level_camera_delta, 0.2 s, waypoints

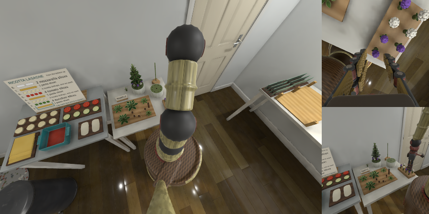R 85 830 491, 0 100 0, 65 0 76, 37. Base. Camera 959, 0 86 51, 100 0 0

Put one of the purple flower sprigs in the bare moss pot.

R503537500500500500491 B500500500
